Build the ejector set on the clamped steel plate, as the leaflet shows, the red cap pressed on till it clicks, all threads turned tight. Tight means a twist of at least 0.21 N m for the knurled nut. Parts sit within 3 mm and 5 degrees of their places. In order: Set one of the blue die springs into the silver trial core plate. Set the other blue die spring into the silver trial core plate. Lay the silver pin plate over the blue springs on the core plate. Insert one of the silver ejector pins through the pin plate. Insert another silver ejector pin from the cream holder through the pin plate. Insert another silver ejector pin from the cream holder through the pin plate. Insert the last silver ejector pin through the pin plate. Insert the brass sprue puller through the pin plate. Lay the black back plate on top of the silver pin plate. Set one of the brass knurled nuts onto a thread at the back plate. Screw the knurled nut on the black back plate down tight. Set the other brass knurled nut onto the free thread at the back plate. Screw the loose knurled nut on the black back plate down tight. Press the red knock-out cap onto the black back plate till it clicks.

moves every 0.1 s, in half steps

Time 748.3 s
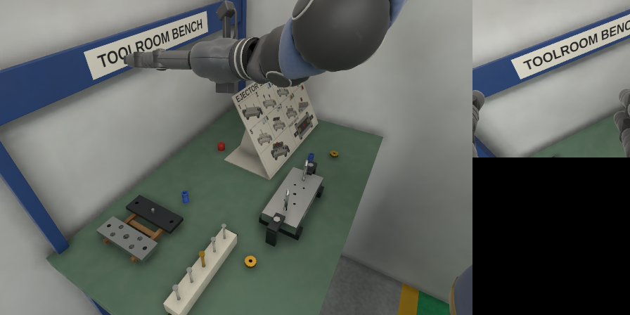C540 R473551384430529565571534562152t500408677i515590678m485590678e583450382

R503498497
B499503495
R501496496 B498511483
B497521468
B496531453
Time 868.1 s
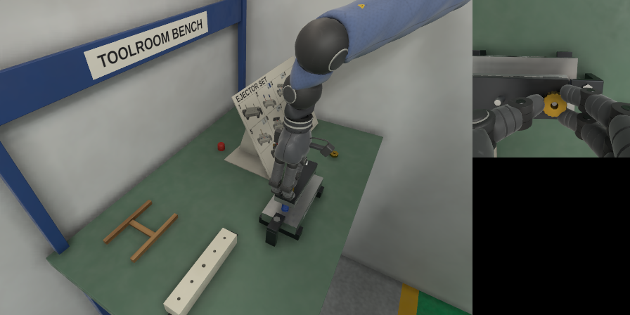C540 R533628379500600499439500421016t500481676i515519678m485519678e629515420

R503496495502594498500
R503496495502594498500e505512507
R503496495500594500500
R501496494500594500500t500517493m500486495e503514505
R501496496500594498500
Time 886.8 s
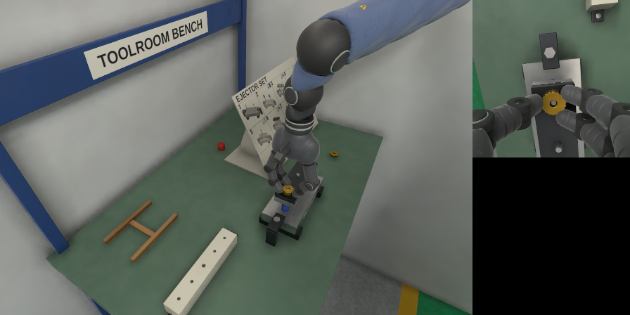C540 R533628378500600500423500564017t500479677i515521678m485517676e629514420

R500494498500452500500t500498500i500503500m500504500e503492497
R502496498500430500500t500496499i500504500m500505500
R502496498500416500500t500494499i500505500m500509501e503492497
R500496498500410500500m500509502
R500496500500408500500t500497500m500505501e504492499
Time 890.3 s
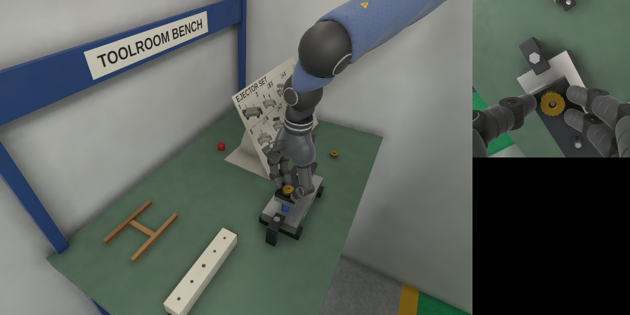C540 R533628378500600500453500588034t500471676i515527678m485527678e627496409

hold
hold
R499498496
hold
R498498498
hold
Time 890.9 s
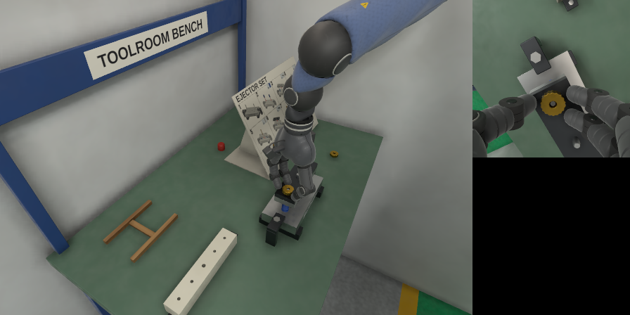C540 R533628378500600500452500588034t500471676i515527678m485527678e627496409

Rm500501500
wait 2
Rt500504500i500495500m500495500
Rm500495500
R501498496500502500500t500504500i500495500m500495500
R501498496500506500500t500504500i500499500m500495500
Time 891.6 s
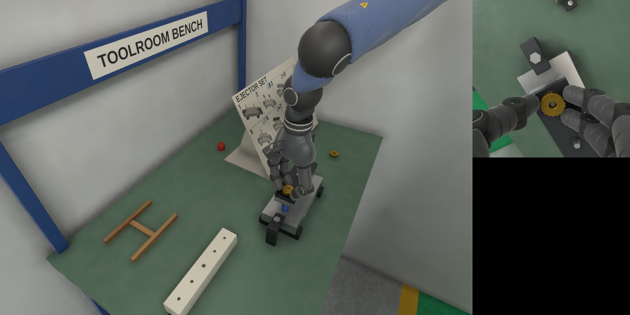C540 R533628378500600500454500589025t500475676i515523678m485522678e627496410

R501498496500516500500t500504500i500501500m500495500
R498498498500530500500t500504500m500495500e504532519
R498498498500552500500t500502499i500497499m500497499e504548528
R498500498500574498500t500509497i500491498m500492497
R497500497500586498500t500516494i500486496m500487495
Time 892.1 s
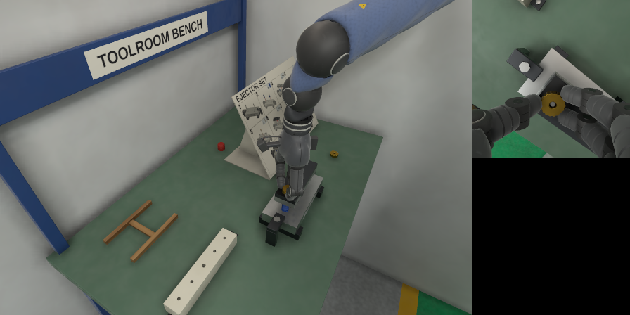C540 R532628378500600500500500600018t500478676i515519677m485518677e627502413

R497498497502592500500t500517493i500487496m500487495
R497496497502594500500t500518493i500488496m500487496e504518511
R498496500500594500500i500488496m500486495
R496496501500592500500e502516509
R498496502502594500500
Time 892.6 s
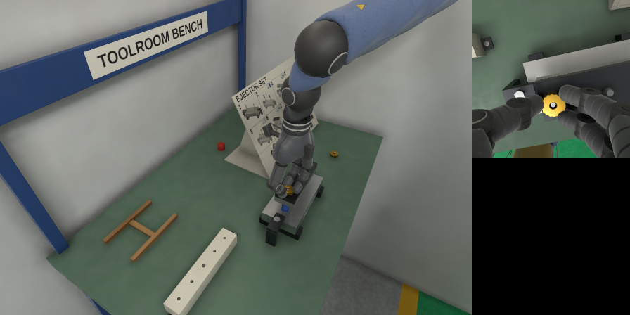C540 R532628378500600500578500563016t500480676i515518677m485518677e627507416

R498496502502594498500e499506504
R498496502500590498500e500498498
R498496502502590500500
R500496502502592500500e505512507
R502496502502592500500
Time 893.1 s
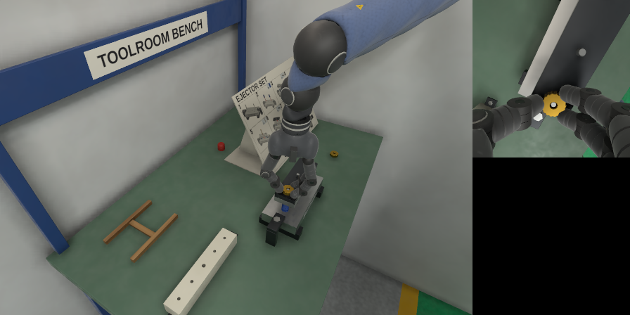C540 R532628378500600500598500479016t500480676i515519677m485518678e627508416

R502496502502594500500e505514507
R502496502500594498500
R502496502500594498500
R502496502502594500500e507514508
R504496501502594500500
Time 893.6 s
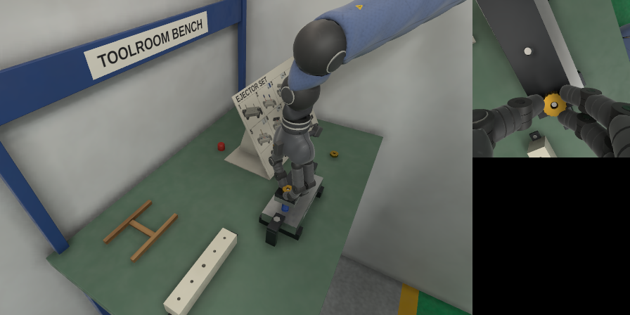C540 R532628379500600500544500410016t500481676i515519678m485519678e628512418

R504496501502592498500i500486495
R504496501500592498500e503514507
R504496499502594500500
R504496499502594500500e505512505
R503496497500594498500
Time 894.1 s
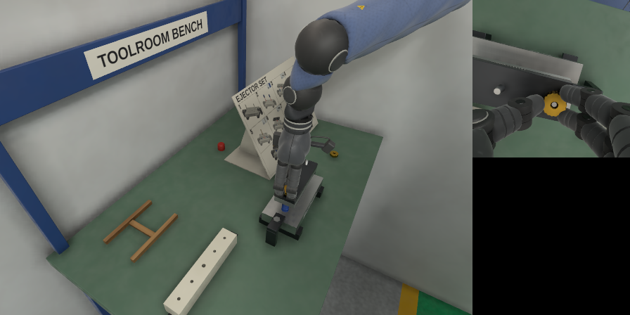C540 R533628379500600499458499409016t500481676i515519678m485519678e629515420

R503496497500594498500
R503496497502594498500e501512504
R503496497502584498500e501492496
R501496496500568498500e499466485
R500498498500546500500e498464483
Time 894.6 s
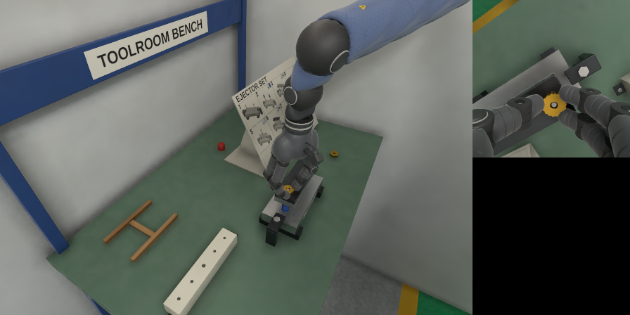C540 R533628379500600499409500459016t500480676i515518678m485519678e629514419

hold
R500496500500506500500
hold
hold
R500498498502528498500
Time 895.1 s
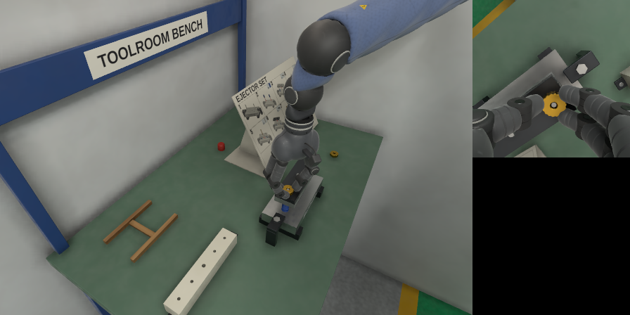C540 R533628378500600499405500470016t500480676i515518678m485519678e629511418

R500498498502550498500
R500496500500536500500
R500498500500514500500
hold
hold
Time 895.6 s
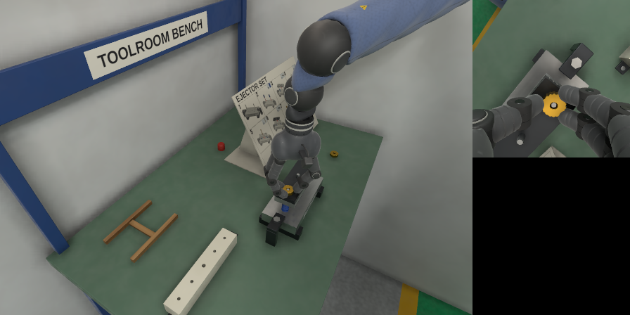C540 R533628378500600500401500490016t500480676i515518677m485520678e629513419

R500498500500536500500e502502500
R500496498500570498500
R500498500500580498500
R499498504500576500500t500517493i500491496m500479493e503512505
R503498505500548500500t500518493i500492496m500481494
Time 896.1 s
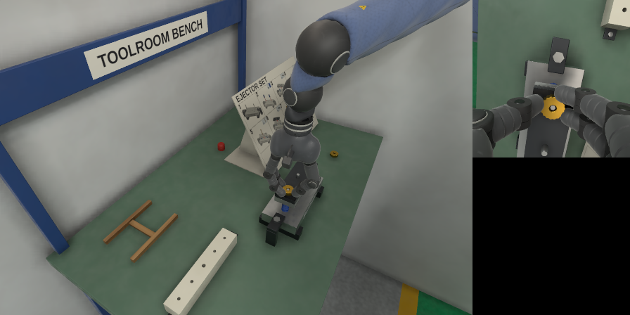C540 R532628377499600500411500545016t500480676i515514677m485521678e629514419

R505498505500518498500
Ri500489495m500483494
hold
hold
R503498503t500513495i500492497m500489496
R503496503502496500500t500504499i500498499m500497499
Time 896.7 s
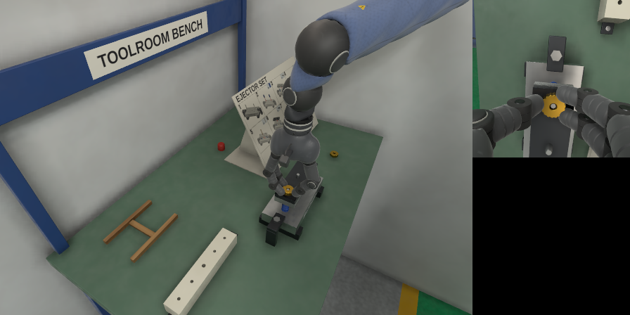C540 R533628377500600499413500549016t500480676i515515677m485521678e629514419

R503496503502478500500t500499500i500501500m500501500
R503494503500456500500t500498500i500502500m500502500
R503496503500432500500t500497500i500502500m500503500e504494499
R502496502500412500500t500496500i500503500m500504500
R502496500500406500500t500493500i500506500m500505500e501488494
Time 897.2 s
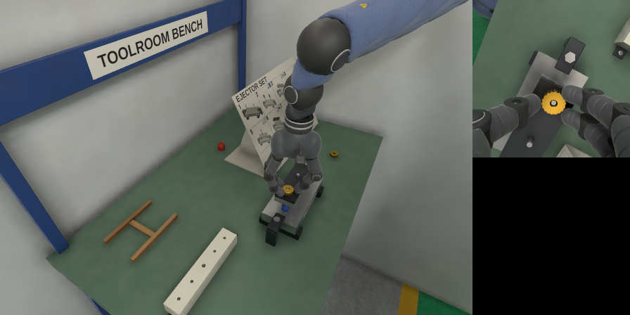C540 R533627379500600500400500501025t500476677i515522678m485524678e629512419

R500498498500406500500t500495500i500506500
R500496498500406500500i500506500
R500498500500406500500i500503500e501492496
R498498500500408500500i500501500
R498498498500408500500i500499500e499490496
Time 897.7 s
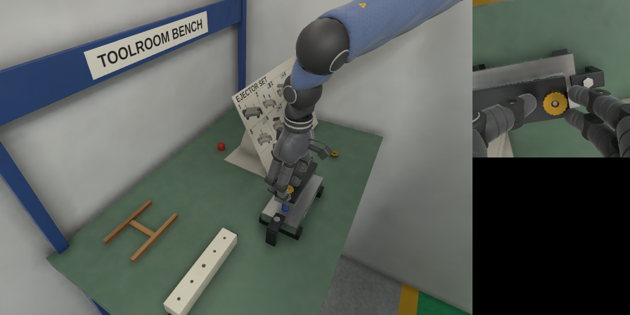C540 R533627379500600500437500422035t500471677i515529678m485528679e629509417

R498500498500412502500
R498500498500426502500e501494496
R498500498500446500500
R500498498500472500500
R501498496500492500500
